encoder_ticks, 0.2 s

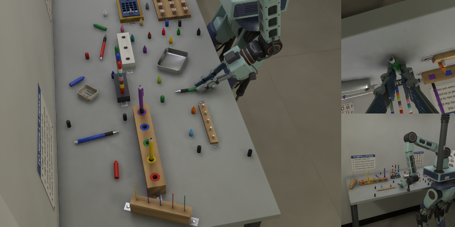R joints -77 64 15 125 -96 69 7, 244 317 802, 82 -4 -57, 4 100 0, 12. Torso joints 398. Base. Camera 615 1357 1921, -16 -63 -76, -97 24 0
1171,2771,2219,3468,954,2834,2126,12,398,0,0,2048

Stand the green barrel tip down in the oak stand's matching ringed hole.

1197,2695,2233,3520,944,2811,2157,0,398,0,0,2048
